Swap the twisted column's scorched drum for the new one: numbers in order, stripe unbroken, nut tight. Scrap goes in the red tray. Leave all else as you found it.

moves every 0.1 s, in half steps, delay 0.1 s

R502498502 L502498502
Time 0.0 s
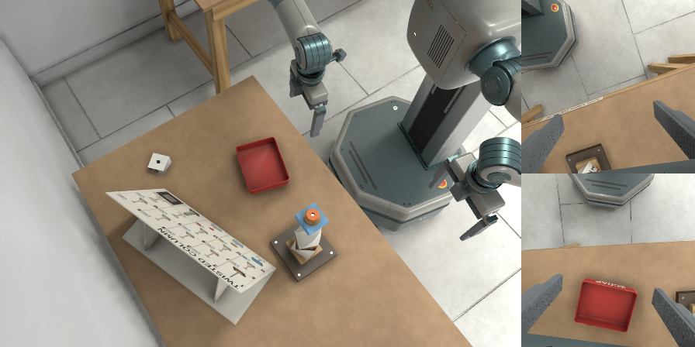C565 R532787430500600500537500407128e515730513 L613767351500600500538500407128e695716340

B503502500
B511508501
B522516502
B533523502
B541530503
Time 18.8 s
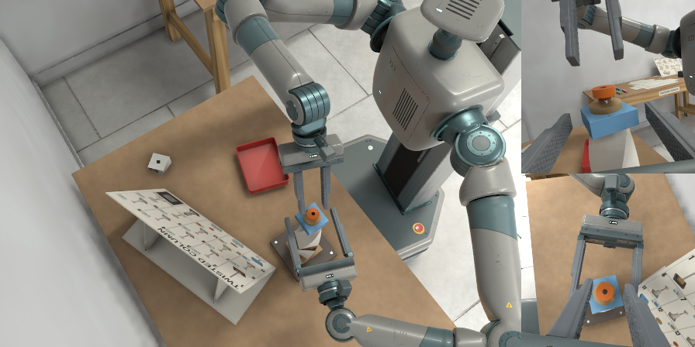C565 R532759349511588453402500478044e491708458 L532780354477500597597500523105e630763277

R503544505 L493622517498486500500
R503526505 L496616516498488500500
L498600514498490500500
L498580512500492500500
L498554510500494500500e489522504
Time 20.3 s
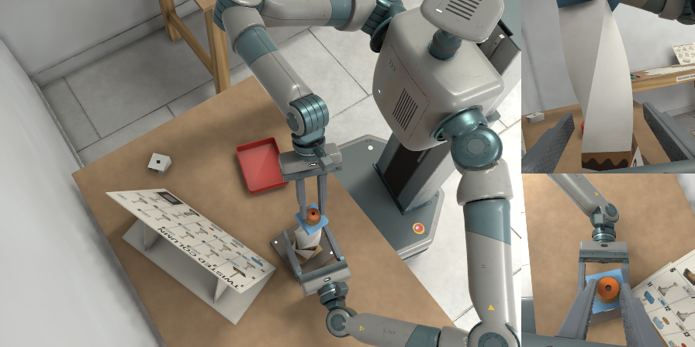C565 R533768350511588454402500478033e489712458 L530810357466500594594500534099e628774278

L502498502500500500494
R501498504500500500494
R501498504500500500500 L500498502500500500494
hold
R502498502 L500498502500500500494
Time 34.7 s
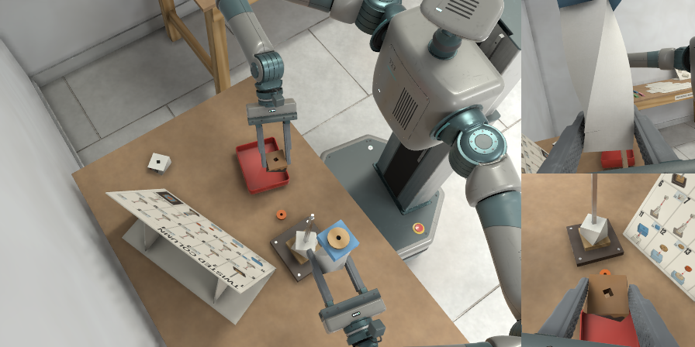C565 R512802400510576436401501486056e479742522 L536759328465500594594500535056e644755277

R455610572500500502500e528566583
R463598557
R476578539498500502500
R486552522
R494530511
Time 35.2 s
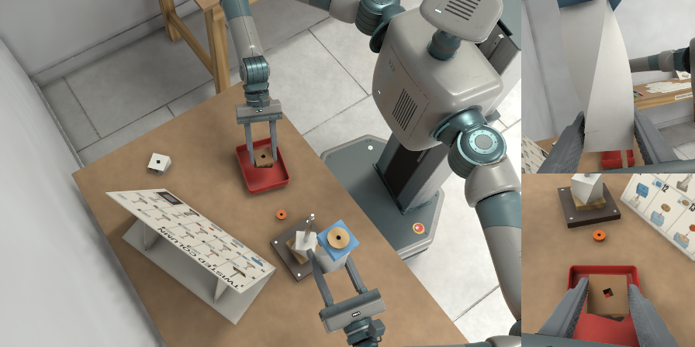C565 R503823412510575435401500486056e485757539 L536759328465500594594500535056e644756277

hold
hold
hold
hold
R502512502
R502528502
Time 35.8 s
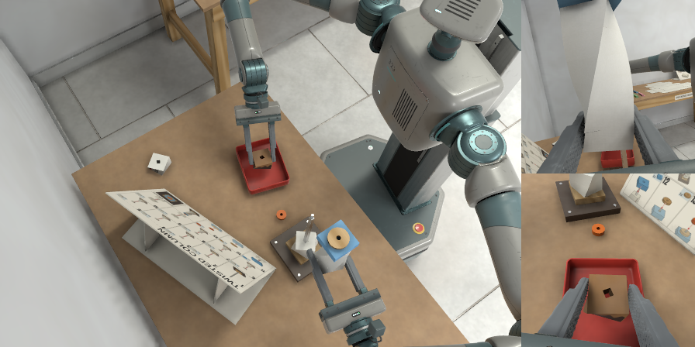C565 R503825413509575435401500486056e485758539 L536759328465500594594500535056e644756277

R502544502
R502550502
R502548502e500524490
R502542502e500520490
R500528502e499510494
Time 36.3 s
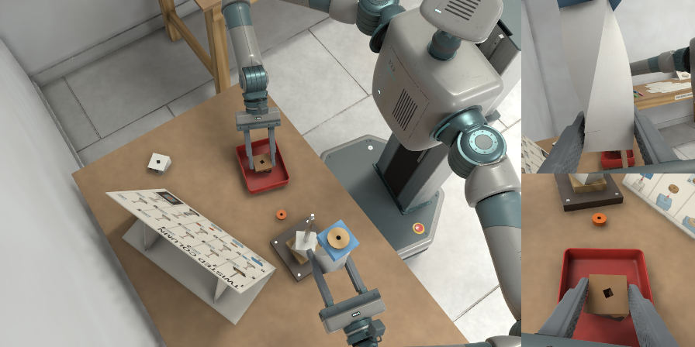C565 R503835413509575435401500486056e485763538 L536759328465500594594500535056e644755277

Re501512496
hold
hold
R502498502
hold
R502498502500500500510
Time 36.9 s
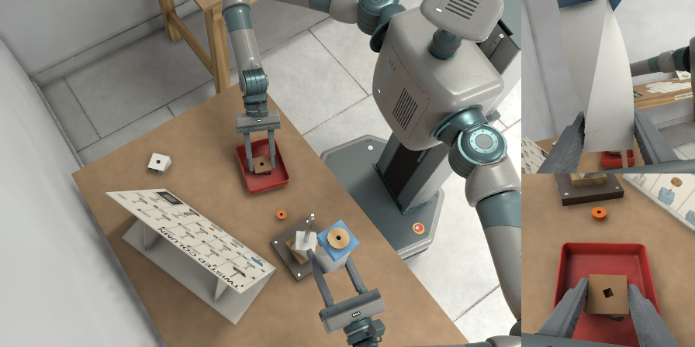C565 R503837413509575435401500486056e485765538 L536759328465500594594500535056e644755277

R502498502500500500509
hold
hold
R502486500
R502466500
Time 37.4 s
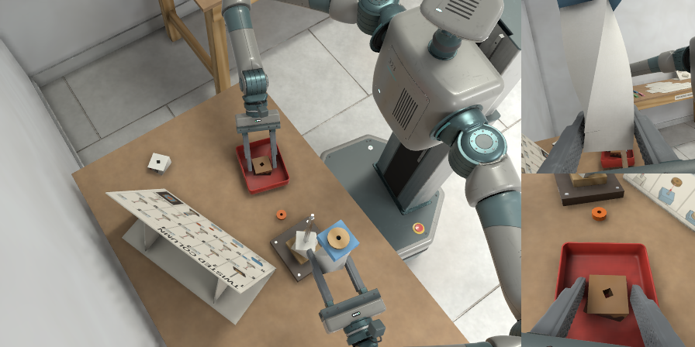C565 R503837413509575435401500486065e485765538 L536759328465500594594500535056e644755277

R500442500500502500500
R496422501498504500500e499454506
R471424504496512499500
R430440506492524499500
R389466511490532500500
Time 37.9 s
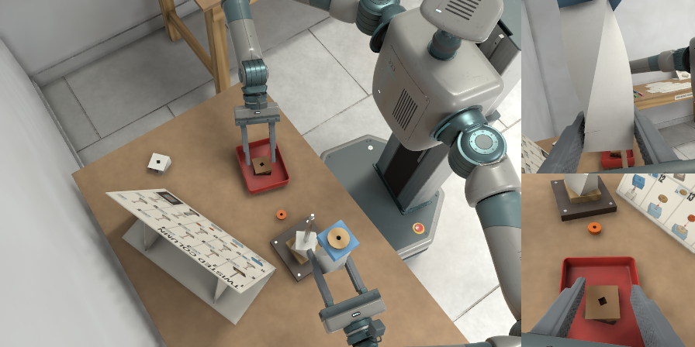C565 R499824413506574433400500491065e486758541 L537759328465500594594500535056e644756277

R360488517490534500500e517498533
R345504523492534501500e514502526
R338512526494532501500e508500513
R338514530496530501500
R337512534496528501500
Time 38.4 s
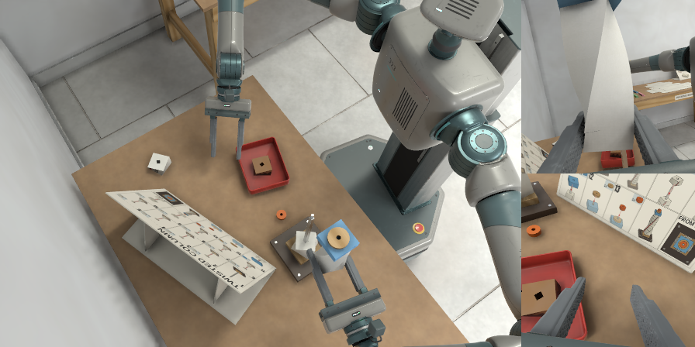C565 R472824416492571430401500512065e488758546 L536759328465500594594500535056e644755277

R339510536498526502500
R338508538500526502500
R347506537502524502500e488502476
R357506533502522500500e486500474
R383508523504518501500
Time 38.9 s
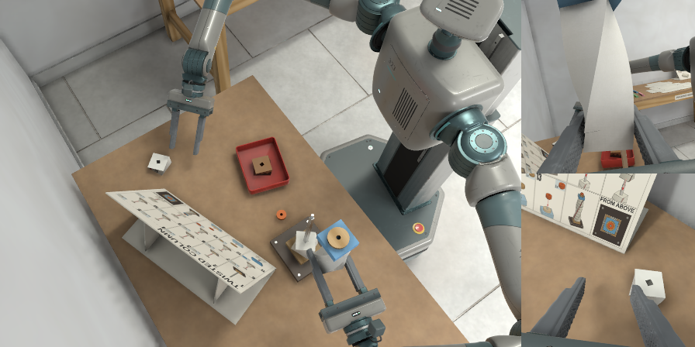C565 R440826423480570432404500529065e488759545 L536759328465500594594500535056e644755277

R412514509504516501500
R445512500504512501500
R472508498
hold
hold
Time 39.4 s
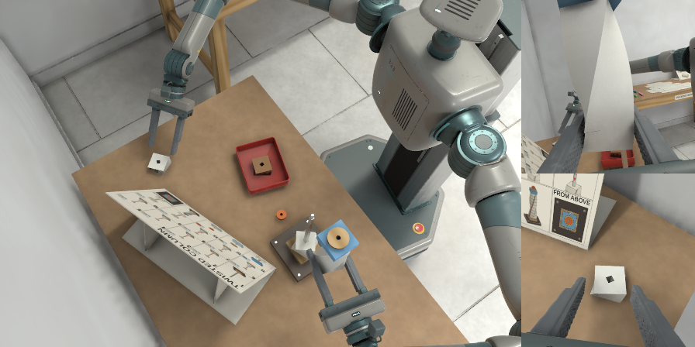C565 R425829424474572435407500537065e485759539 L536759328465500594594500535056e644755277

hold
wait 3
R502498500
R502498498
hold
hold
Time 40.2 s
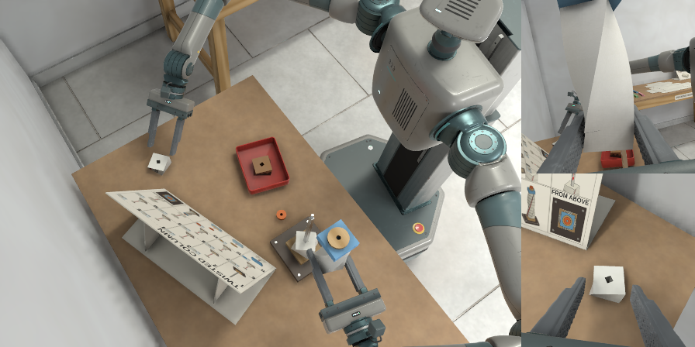C565 R425829424474572436407500537065e485759539 L536759328465500594594500535056e644755277

hold
R497510491
R491524480
R487540468
R483546463
R485544463
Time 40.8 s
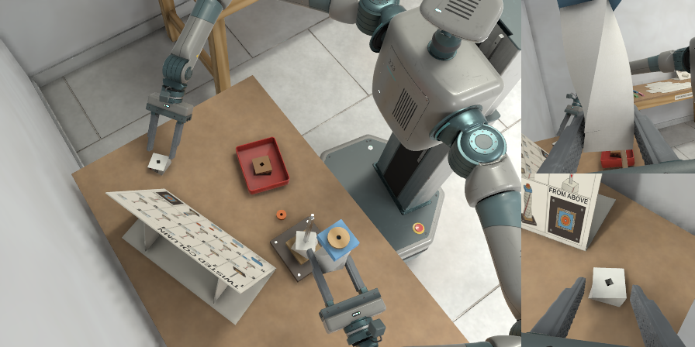C565 R424832421474572436407500537065e484761536 L536759328465500594594500535056e644755277

R486534470
R493522481500500500500
hold
hold
hold
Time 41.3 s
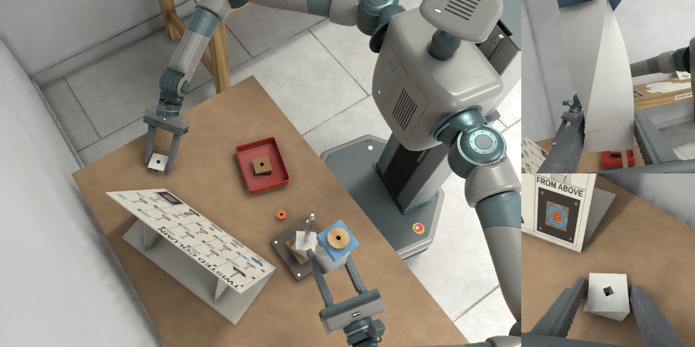C565 R421839416474572436407500537065e482765529 L536759328465500594594500535056e644755277

hold
R502498502500500500497
hold
R502498502500500500497
hold
R502498502500500500497
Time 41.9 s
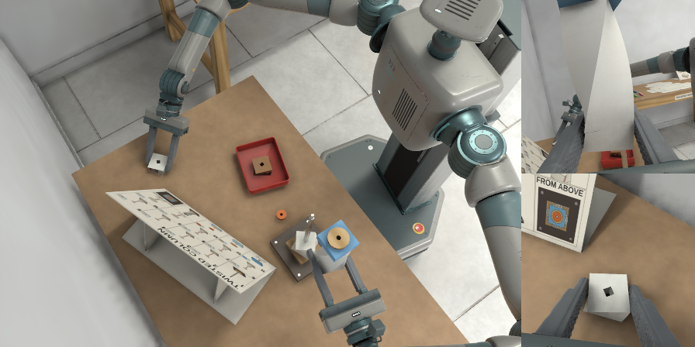C565 R421839416474572436407500537058e482765529 L536759328465500594594500535056e644755277

hold
R502498502498500500497
hold
R502488500
R502468500500498502500
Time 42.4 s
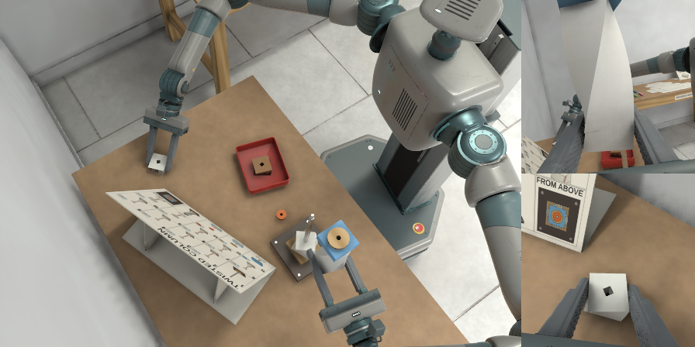C565 R422839416475572435407501537055e482765529 L536759328465500594594500535056e644755277

R507450497502490502497
R518438491502476502500
R538426475504460503500e494476487
R563410457504446503497e490476474
R588396441504438503500
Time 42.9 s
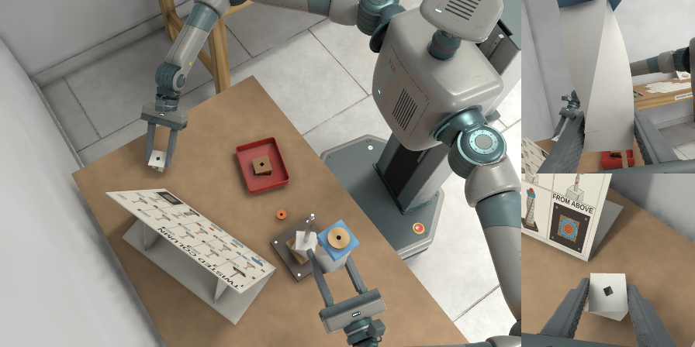C565 R424830414480572434404499528053e481762529 L536759328465500594594500535056e644755277

R604388429502436502500
R612392426502438502500
R617394425502440502497
R619398425502442502500
R623402426500444502500
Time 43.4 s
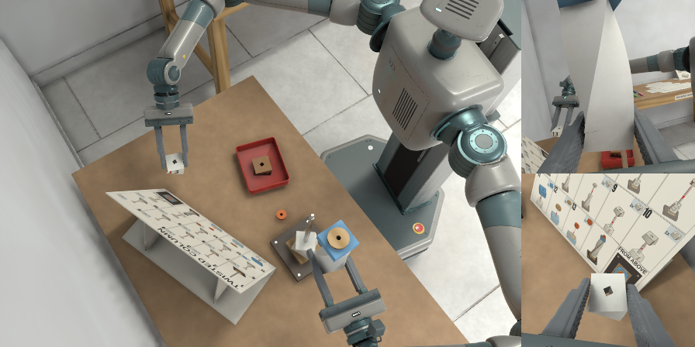C565 R445808399510574433402496482050e478755518 L536759328465500594594500535056e644755277

R625404426500444502500e485462415
R627408426500446500497e488458409
R627410426500446500500
R628414429500446500500
R628414429500446500500
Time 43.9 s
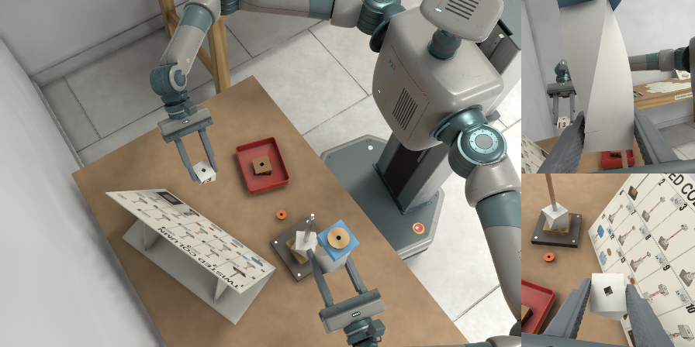C565 R470789383533574442416496446048e475746501 L536759328465500594594500535056e644755277

R630416431500446500497
R632420431500446498500
R634422431498446498500
R636426432500446498500
R638430432500446498500e535466354
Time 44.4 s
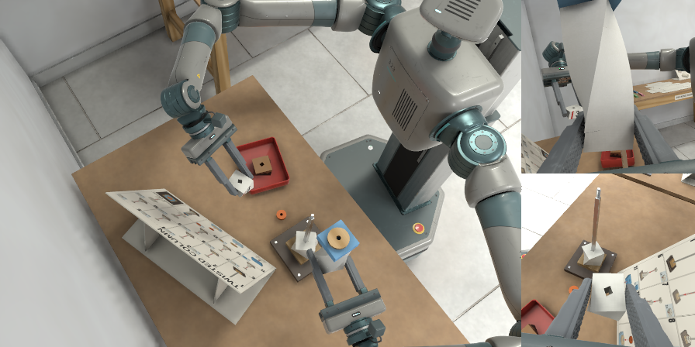C565 R493774370551574456438496421047e476741481 L536759328465500594594500535056e644755277

R640436434500442498497e546464345
R641442437501440496500e559466339
R639456440503438496500
R627470449503438496500
R605492461503442496500
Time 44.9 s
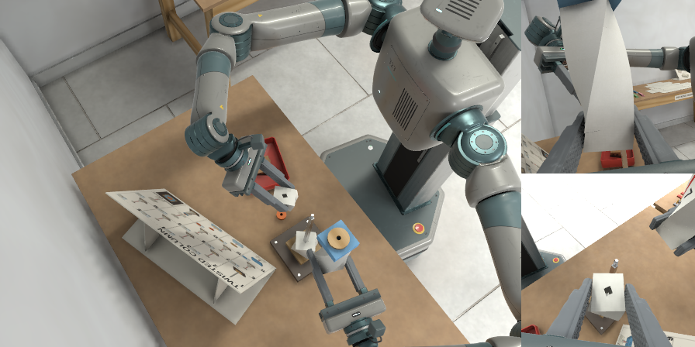C565 R523762355566573484479498402045e488733445 L536759328465500594594500535056e644755277

R572512477503452496500
R542520490503466496500
R520514499502480498497
R508506503
hold
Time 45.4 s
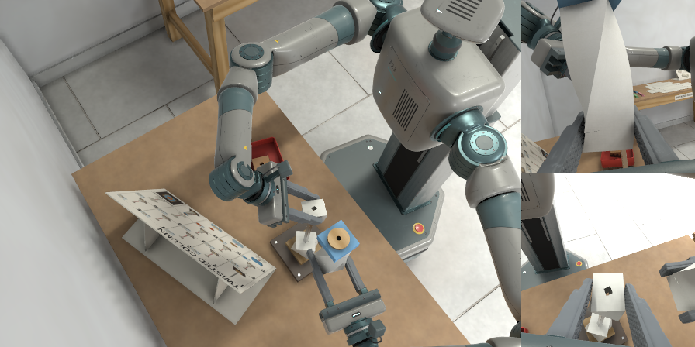C565 R535763350569572504506500400045e497734430 L536759328465500594594500535056e644755277

hold
hold
hold
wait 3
R501498506
hold
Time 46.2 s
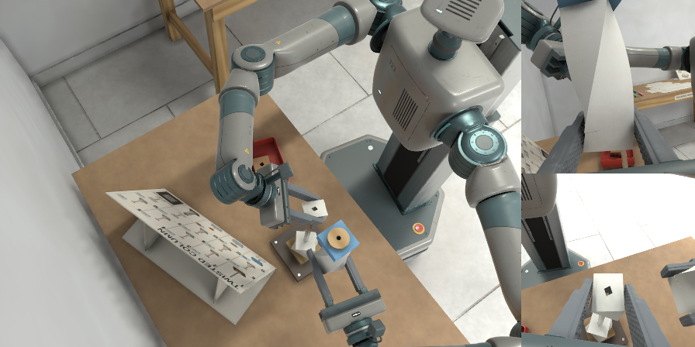C565 R535763350569572505507500400044e498734430 L536759328465500594594500535056e644755277

hold
hold
hold
R502502500
R500506498498502500500
R500508498
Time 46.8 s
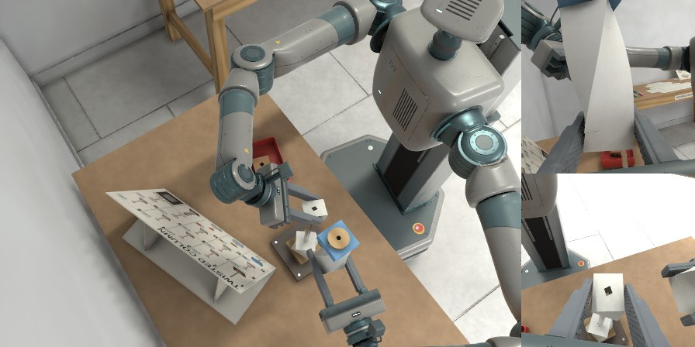C565 R535764350569572505507500400044e498734430 L536759328465500594594500535056e644755277

R500510502
R501514504
R501522504
R502528502
R502530502
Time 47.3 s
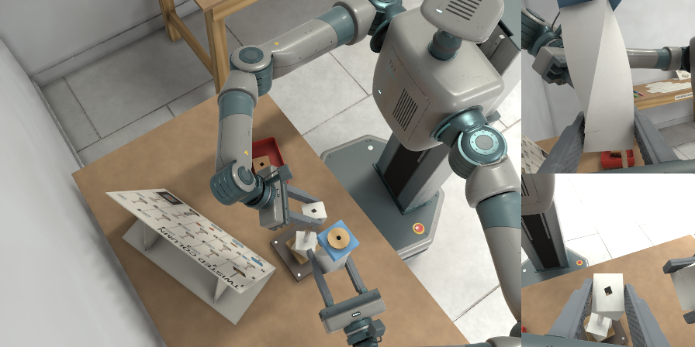C565 R535768350569572504506499400044e497737430 L536759328465500594594500535056e644755277

R502526502
R501522504
R501514504
R499510504
R500506502
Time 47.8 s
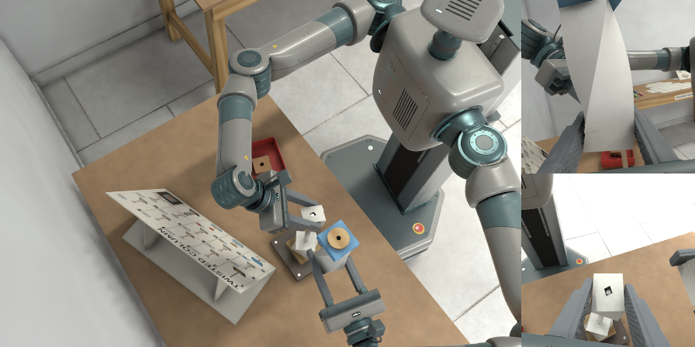C565 R535772350569572504506499400044e496740431 L536759328465500594594500535056e644755277

hold
hold
hold
R502502502500500502497
hold
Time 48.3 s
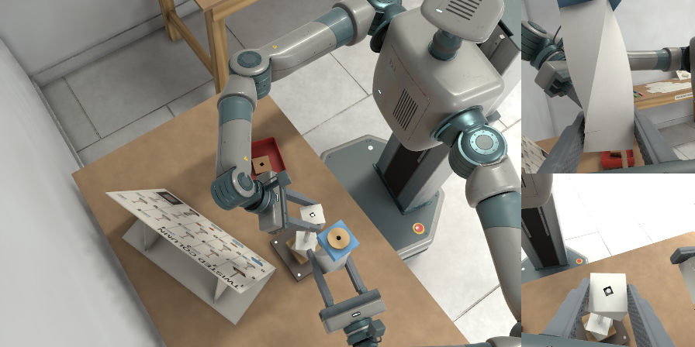C565 R535773350569572504506500400052e496740431 L536759328465500594594500535056e644755277

R501498504500500502497
hold
hold
R502498502500500500497
hold
R502498502500500500507
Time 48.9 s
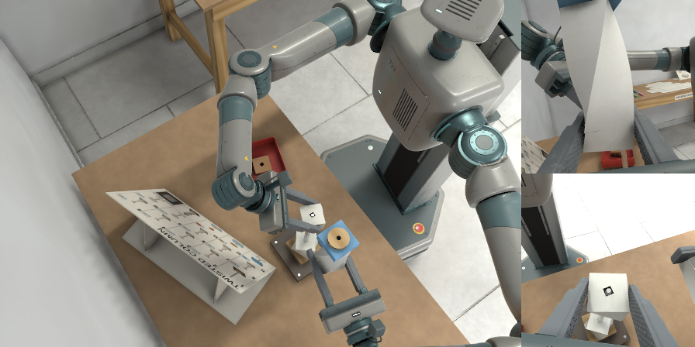C565 R535773350569572504506500400056e496740431 L536759328465500594594500535056e644755277

hold
R501500504500500500507
R501510504
R501524504500500498500
R501544504500500498507
R501564504
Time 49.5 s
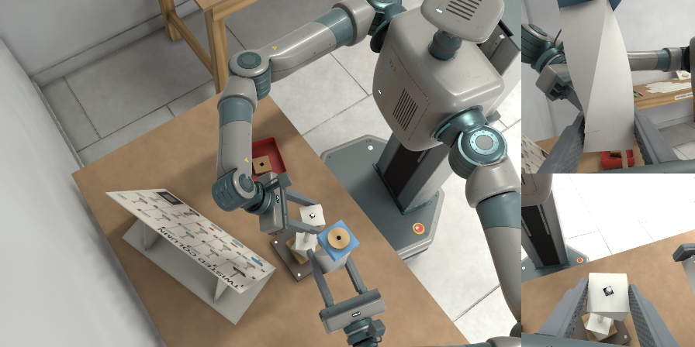C565 R535775350569572504506500400056e496741431 L537759328465500594594500535056e644755277

R502586502
R502606502e496562501
R502620502e498564502
R502624502e500568500 Le496498501
R502624502
